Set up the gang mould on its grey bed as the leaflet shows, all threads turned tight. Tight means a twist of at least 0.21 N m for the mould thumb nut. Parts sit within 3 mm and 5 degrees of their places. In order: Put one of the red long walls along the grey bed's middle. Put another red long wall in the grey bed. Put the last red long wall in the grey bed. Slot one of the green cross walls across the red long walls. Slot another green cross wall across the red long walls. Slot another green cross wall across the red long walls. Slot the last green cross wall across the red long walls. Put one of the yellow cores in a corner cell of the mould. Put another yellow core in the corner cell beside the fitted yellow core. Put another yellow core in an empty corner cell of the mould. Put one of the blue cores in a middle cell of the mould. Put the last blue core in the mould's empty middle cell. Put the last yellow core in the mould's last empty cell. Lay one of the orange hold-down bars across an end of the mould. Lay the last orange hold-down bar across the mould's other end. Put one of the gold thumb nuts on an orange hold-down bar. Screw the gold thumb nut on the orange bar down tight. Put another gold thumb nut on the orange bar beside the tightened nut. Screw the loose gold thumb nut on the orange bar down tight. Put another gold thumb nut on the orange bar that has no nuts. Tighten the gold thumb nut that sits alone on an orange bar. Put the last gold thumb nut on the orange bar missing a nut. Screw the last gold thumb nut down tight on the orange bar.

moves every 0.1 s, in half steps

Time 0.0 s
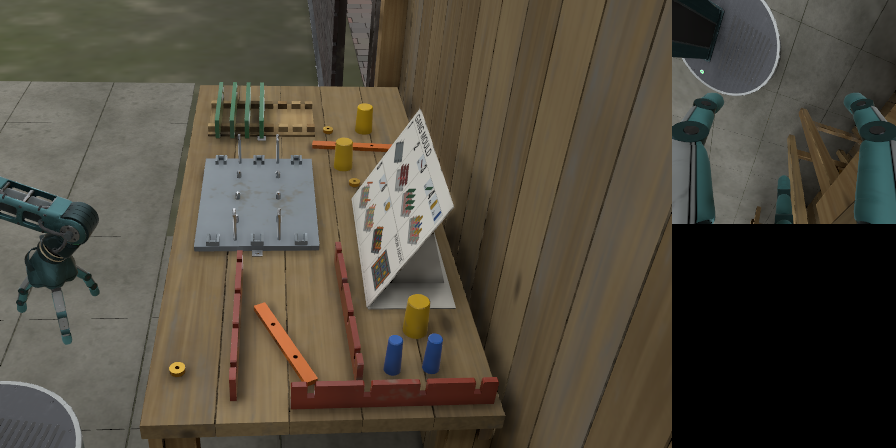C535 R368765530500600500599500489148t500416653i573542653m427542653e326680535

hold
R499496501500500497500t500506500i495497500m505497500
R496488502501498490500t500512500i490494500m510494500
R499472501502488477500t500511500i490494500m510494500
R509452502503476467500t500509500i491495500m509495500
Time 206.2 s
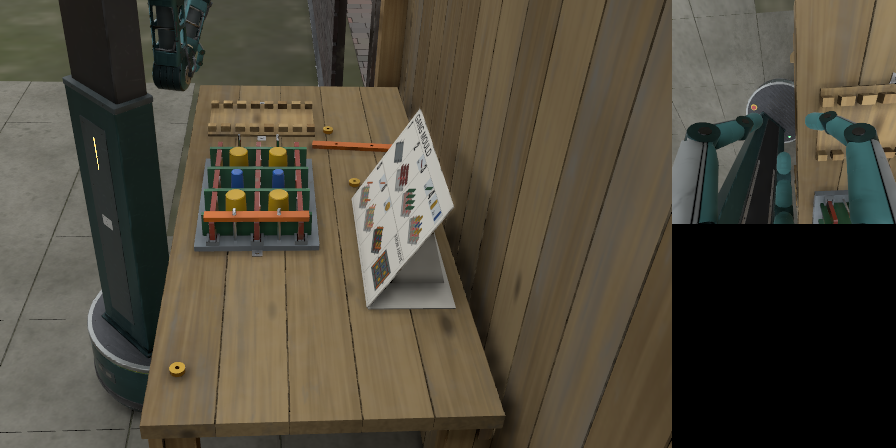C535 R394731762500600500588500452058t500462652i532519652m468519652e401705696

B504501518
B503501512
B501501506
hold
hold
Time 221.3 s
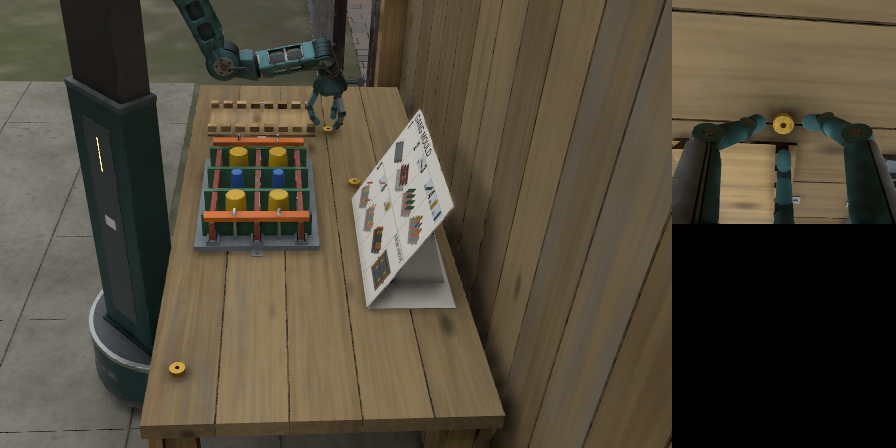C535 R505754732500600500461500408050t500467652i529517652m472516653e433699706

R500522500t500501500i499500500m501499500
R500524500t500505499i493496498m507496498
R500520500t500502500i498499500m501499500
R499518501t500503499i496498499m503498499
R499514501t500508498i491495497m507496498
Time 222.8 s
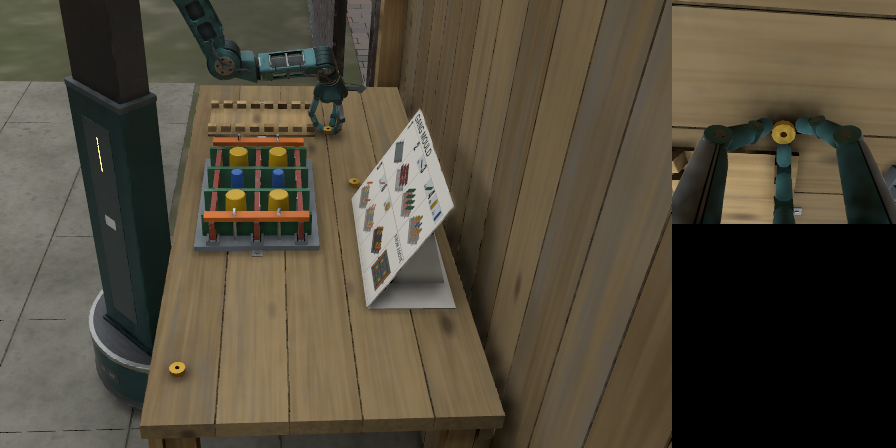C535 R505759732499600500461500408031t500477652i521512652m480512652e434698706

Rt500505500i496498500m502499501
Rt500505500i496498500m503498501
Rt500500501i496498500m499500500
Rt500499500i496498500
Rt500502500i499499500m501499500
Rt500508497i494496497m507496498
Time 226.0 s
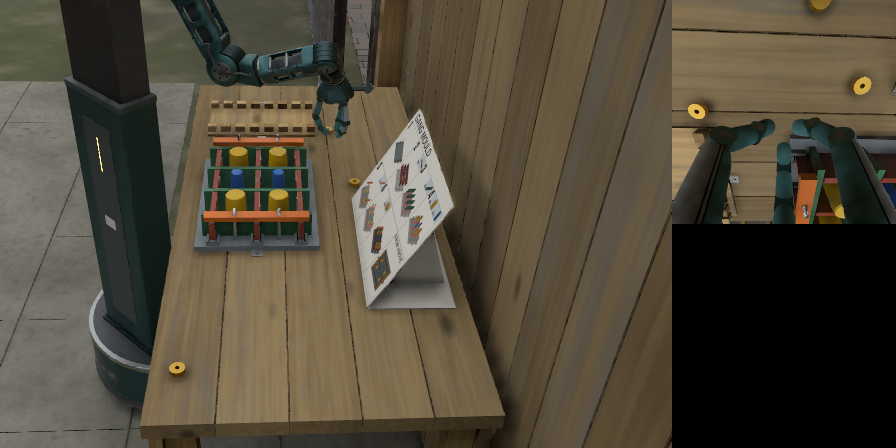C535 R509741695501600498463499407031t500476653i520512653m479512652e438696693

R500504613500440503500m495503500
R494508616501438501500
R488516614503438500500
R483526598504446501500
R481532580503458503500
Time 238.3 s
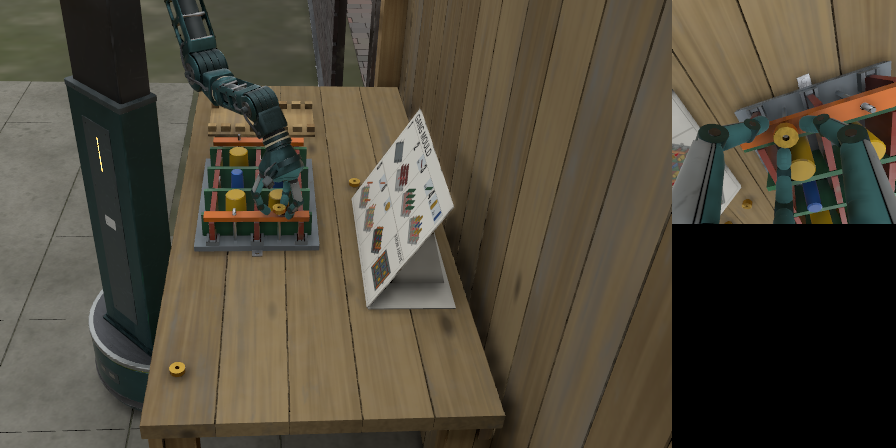C535 R477738592498600499428499570042t500471653i526515652m475515652e429686659

R499498501503498500500
R497496503504496498500
R497496500503492500500
R499498499501484501500
R500500500503470503500
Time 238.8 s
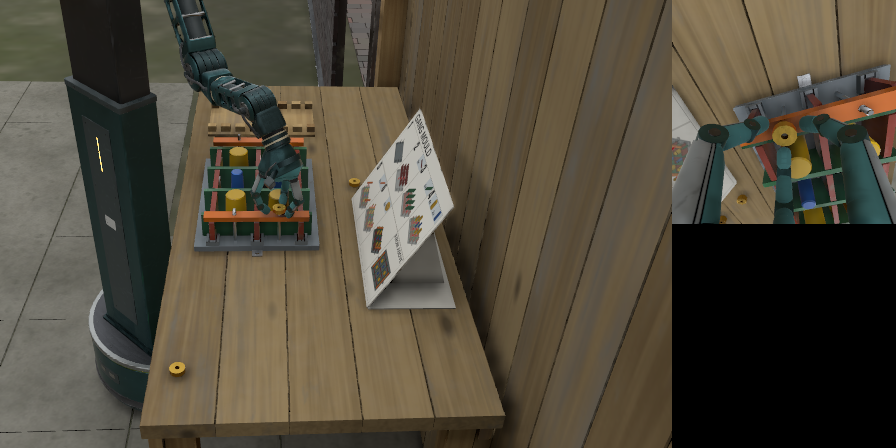C535 R477737592498600502424497565042t500471653i526515652m475514652e429685658

R500500500503452506500
R501500499506426514500
R503498500507406520500
R504498501504396520500
R503498503501394517500
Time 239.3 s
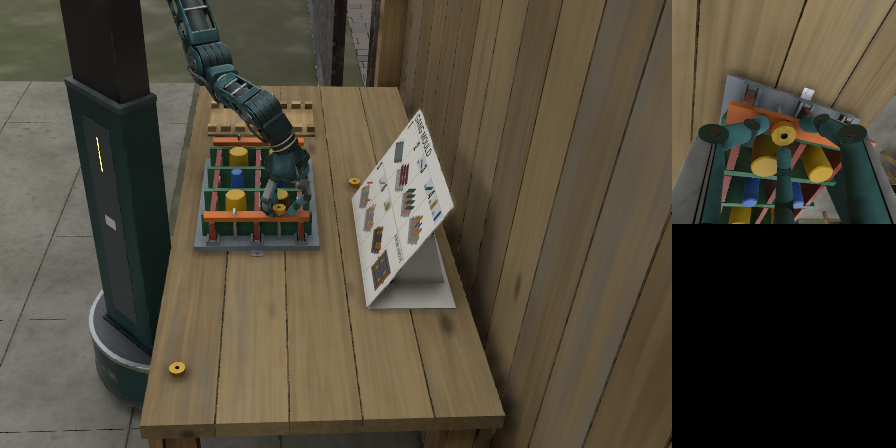C535 R477738593483599499401483498042t500471653i526515652m475514652e434676649

R501498501499394510500
R500498503500394503500
R497498503500394500500
R497500500500394500500
R497500500500394500500
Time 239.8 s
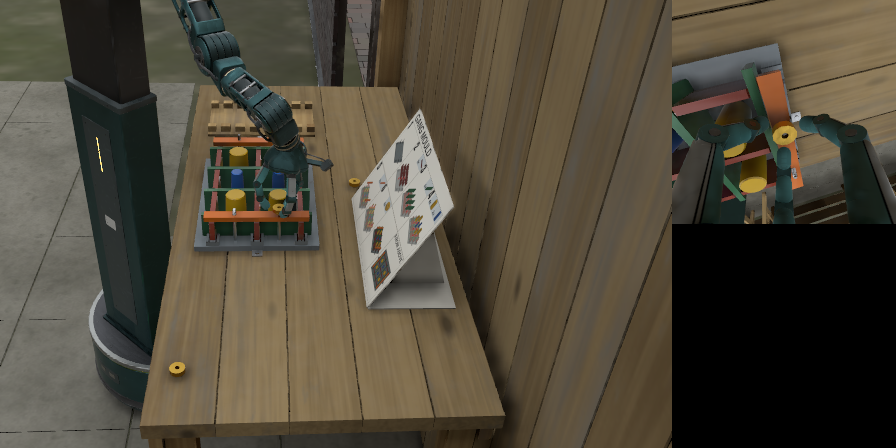C535 R477737593489598482448479417042t500471653i526515652m475514652e439668643

R497500500500394500500
R499500501500396500500
R499498501501396501500
R499498499501394501500
R499500499500394500500
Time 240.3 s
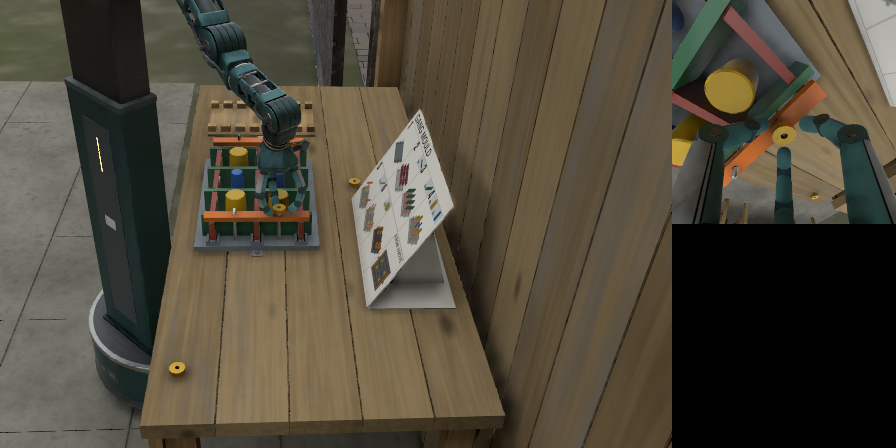C535 R477737593508598481541479411042t500471653i526515652m475514652e443662641

R499500499500394500500
R500500500501394501500
R501498499500394500500
R500500500500394500500
R500500500500394500500
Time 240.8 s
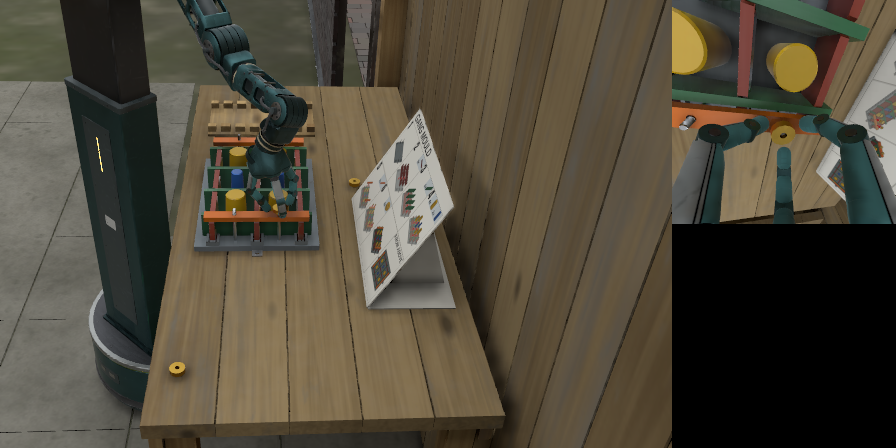C535 R477737592521598497597479486042t500471653i526515652m475514652e443665644

R501500499500394500500
R501500499500394500500
R501500499499394501500
R500500500499394501500
R500500500500394500500
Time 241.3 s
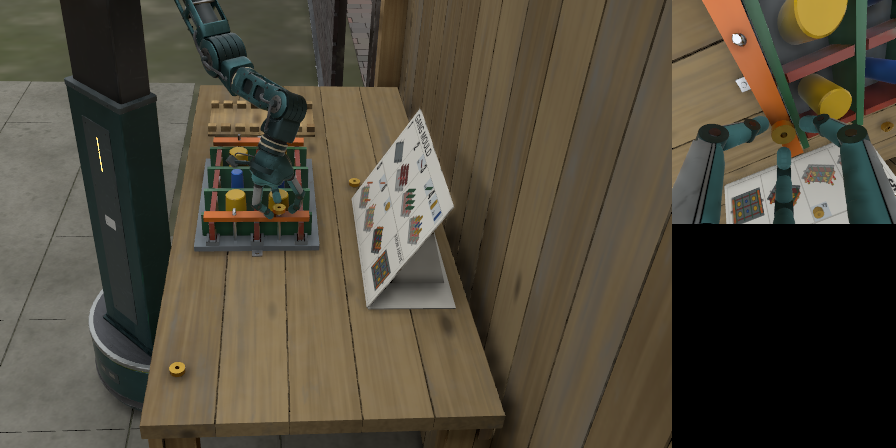C535 R477737592513598516564479574042t500471653i526515652m475514652e441672649

R503500500500394500500
R503500500500398500500
R500500500500416500500
R499500499500436500500
R500500500499464499500
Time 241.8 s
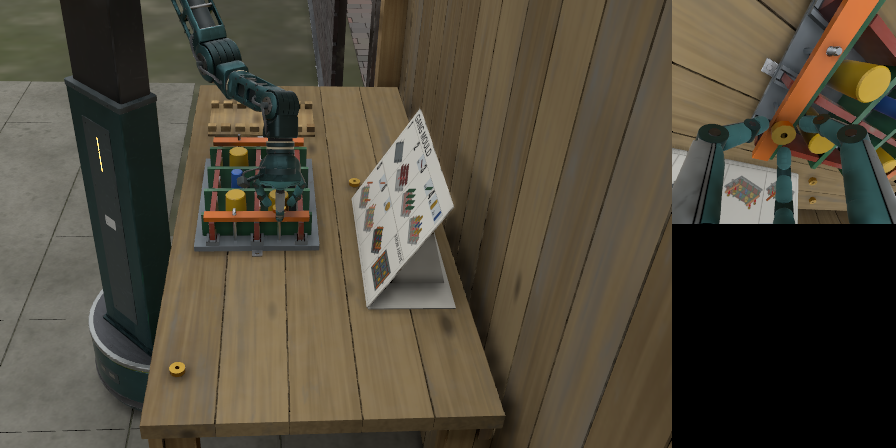C535 R477737592497598521488479597042t500471653i526515652m475514652e438676651

hold
hold
hold
R497500500503502500500t500506500i495497500m505497500
R497500500503506500500t500512500i491495500m509495500
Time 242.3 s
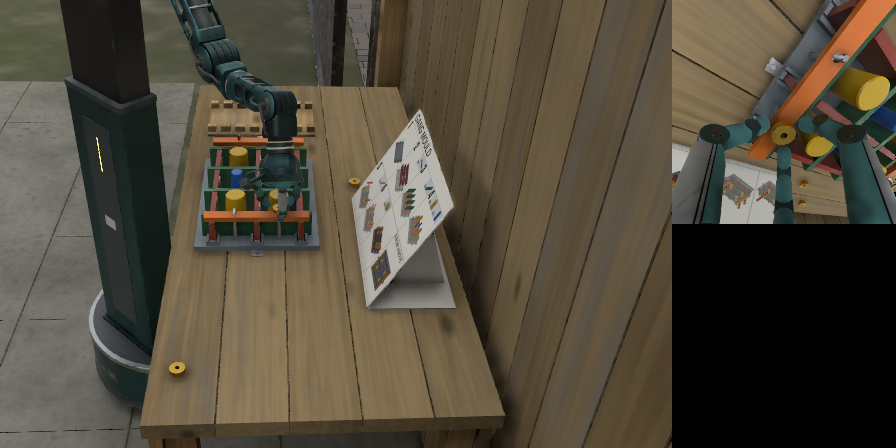C535 R477737592497598521484479596037t500474653i524514652m477513652e438676651

R497500500501514501500t500512500i490494500m510494500
R499500501500522500500t500502499i498499499m502499499
R499500501500538500500t500504497i496498497m506497497
R497502503500558500500t500508495i491495495m511494494
R496500502501582501500t500508497i493496497m508495496
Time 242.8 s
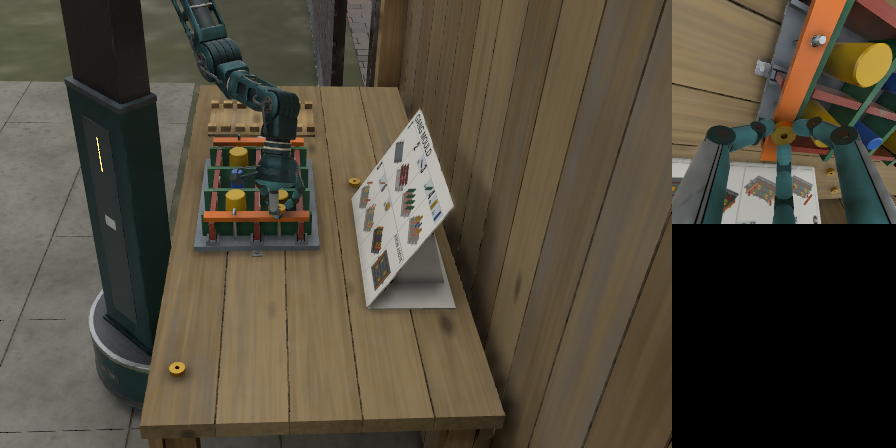C535 R477737592505598521520479596025t500479652i518510651m483510652e438675651

R494500503501598501500t500508497i493496497
R496500504500606503500t500509497i492495497m509495496
R496500504500608503500t500510496i491494496m510494495
R496500504500608500500t500511496i489493495m512493494
R497500506500608500500
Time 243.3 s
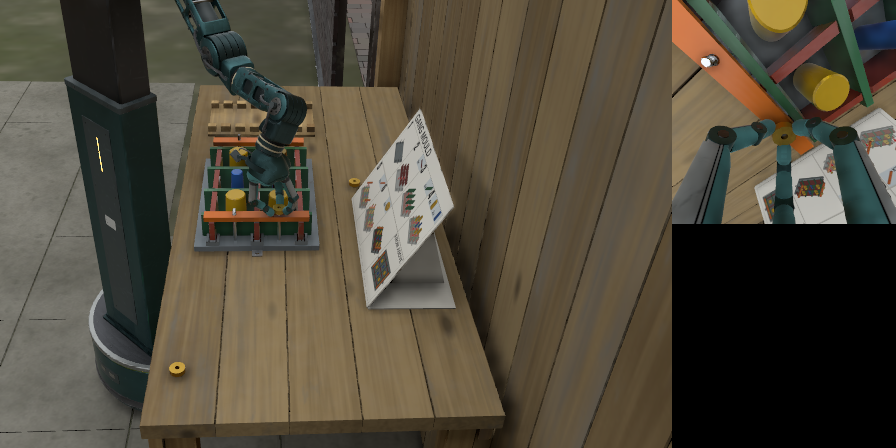C535 R477738592520598508591479535024t500480652i518510651m482510652e442670647

R499500504501608501500
R500500506501606501500i490493495
R500500506501608501500
R502500504500608500500
R502500504500608500500
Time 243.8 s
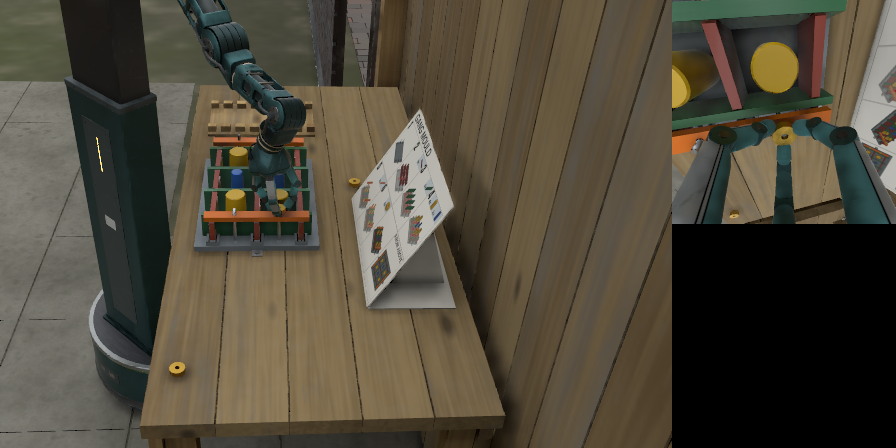C535 R477738593516598488578479441024t500480652i518510651m483510652e444663642

R502500504500606500500
R503500503500608500500
R504500501500608500500
R503500500500608500500
R503498500500608500500
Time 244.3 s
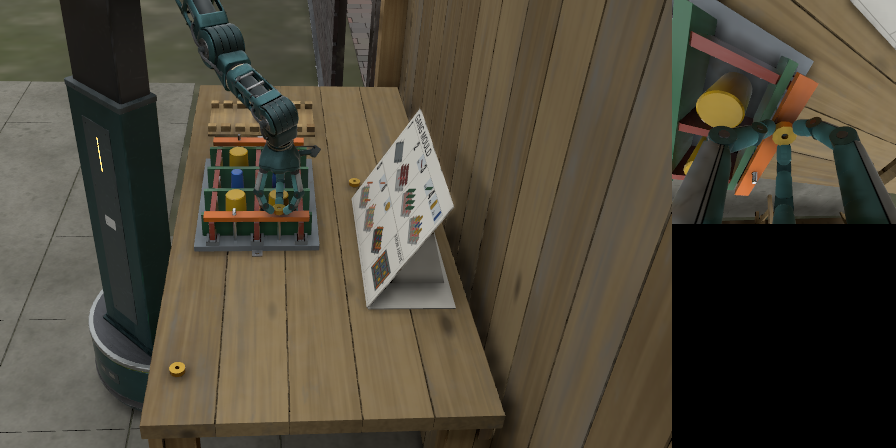C535 R477738593497598480492480402024t500480652i518510652m483510652e442663641

R503498500500608500500
R504500498500608500500t500510495i489492494m511493494
R503500497499608499500i489492494m511493494
R501498499499608499500i490492494m511492494
R500498497500608500500i490492495m511493494
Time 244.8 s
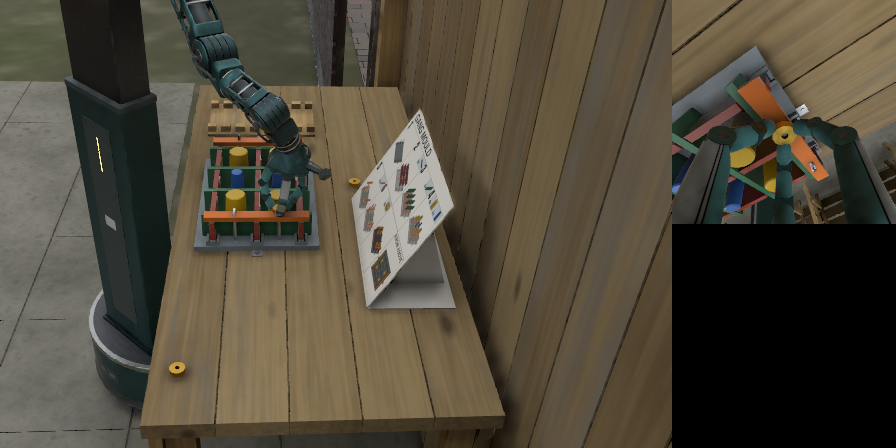C535 R477738593481598491413480455024t500480652i518510652m483510652e438671645

R500500497500608500500i489492495m511493495
R500498497499608501500i489492495
R497498497499604501500i490492495
R497498497500586500500i490492494m511493494
R499498499500564500500i490492495m511493494
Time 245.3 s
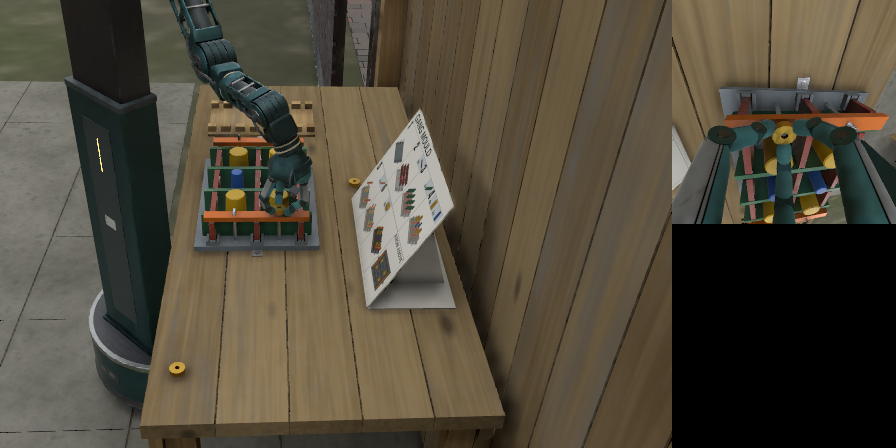C535 R477738592481598510411479541024t500480652i518510652m483510652e436675649

R499498499499536501500i490492495m511493494
Rt500507497i494494497m507495496
Ri494494496m507495496
R499498501500500500500t500508497i493493496m508494496
Rt500507497i494494496m507495496
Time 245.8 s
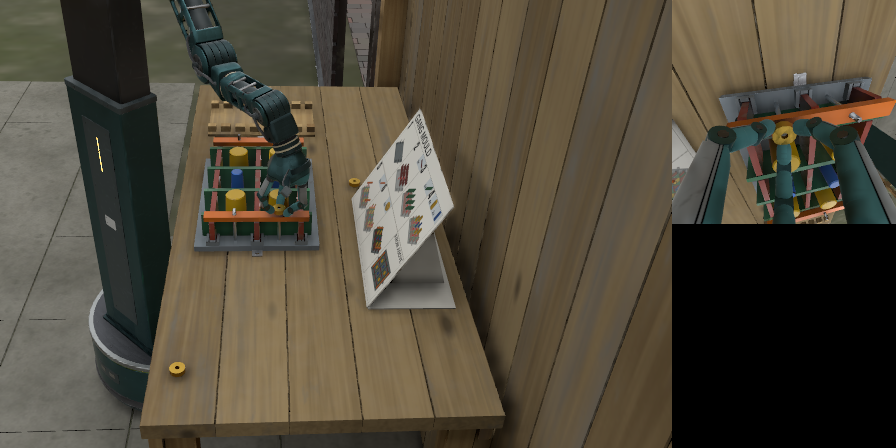C535 R477738592482598511416479550025t500479652i518510652m483510652e436676650

Ri494494497m507495496
Ri494494497m507495496
Ri494494497m507495496
R497500500500496500500t500504499i497497499m503497499
R497500500500490500500t500501500i499500500m500500501
R499500501500474500500t500499500i501500500m499500500
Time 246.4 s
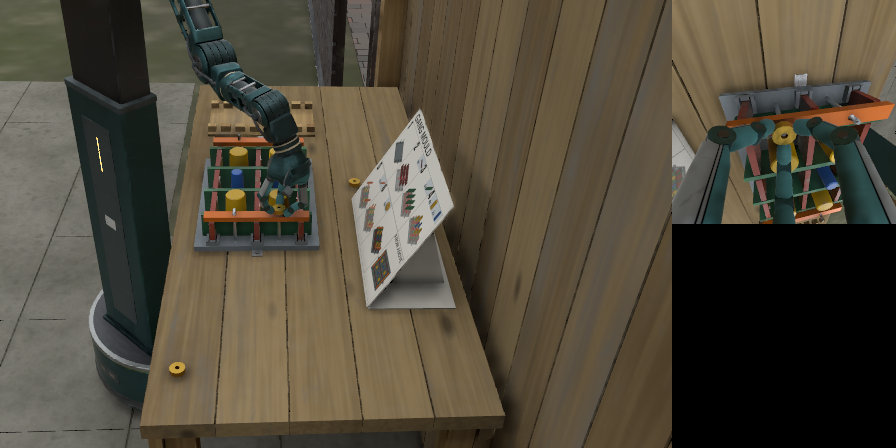C535 R477738592482598510413479545027t500478653i519511652m482511653e436676650

R499502501500454500500t500498500i501501500m499501500
R500500503500430500500t500498499i502501499m498501499
R500498503500408500500t500497500i503502500
R500498503501396499500t500495500i505503500m495503500
R500500503501392499500
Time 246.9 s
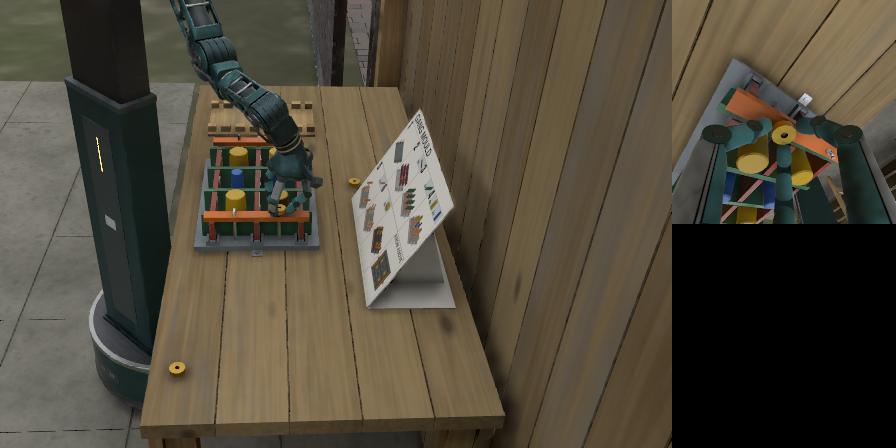C535 R477738593480598494407479471036t500473652i523513652m478513652e436673647

R499498501500392500500
R497498503500392500500m498501500
R499498501501392499500
R499500501501392499500
R497500500500392500500
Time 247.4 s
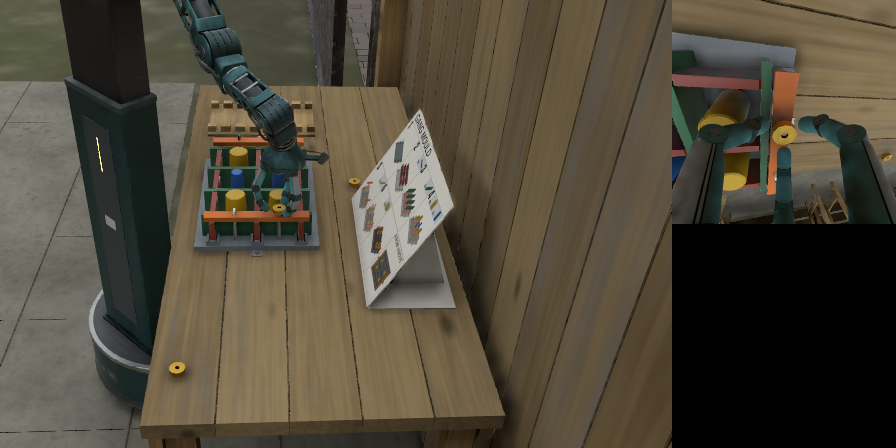C535 R477737593495598480476480405040t500472652i525514652m476514652e440666642

R497500500500390500500
R497498500500392500500
R499500501501392499500
R500500500501392499500
R499498499500392500500
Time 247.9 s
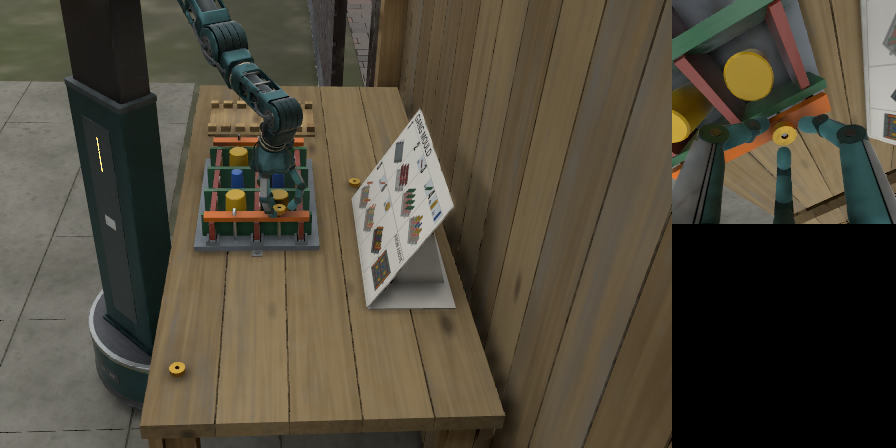C535 R477737593515598486568480429040t500472652i525514652m476514652e443661641

R499498499500392500500
R499500499500392500500
R501500499500390500500
R501500499499390499500
R501500499499392499500
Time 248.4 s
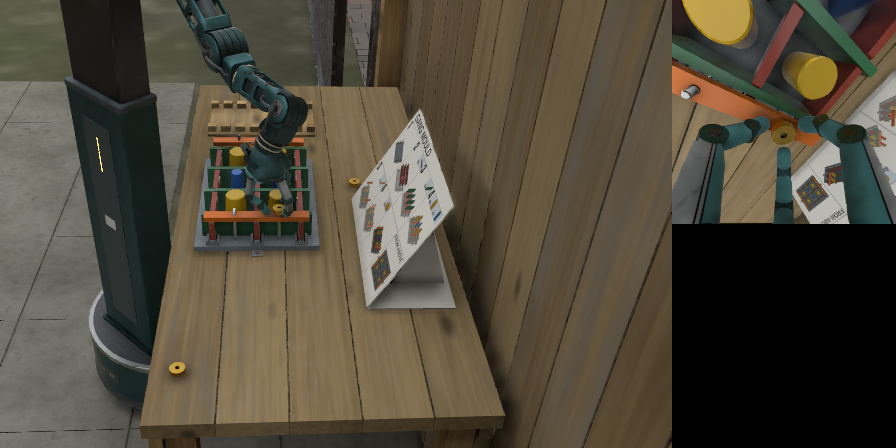C535 R477737592521598505595479521040t500472652i525514652m476514652e443667645

R501500499500392500500
R501500499500392500500
R501502499500392500500
R500500500499392499500
R503500500499392499500
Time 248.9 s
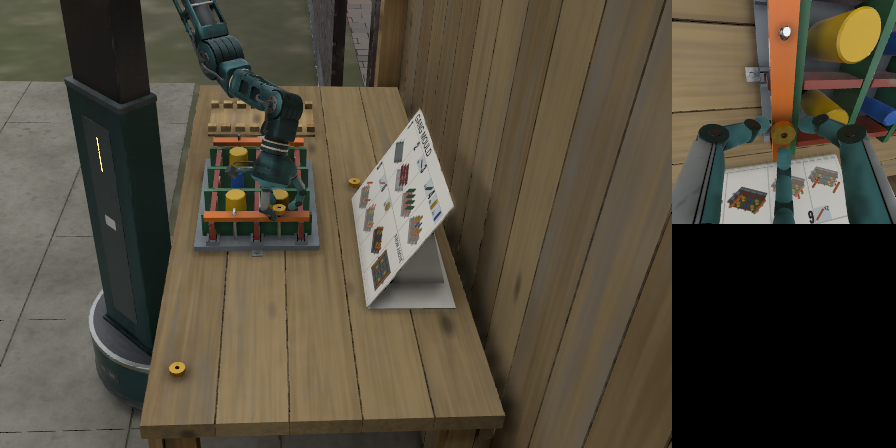C535 R477737592507598520532478592040t500472652i525514652m475514652e440673649

R501500501500402500500
R500500500500422500500
R499500499499450499500
R500500500500478500500
hold
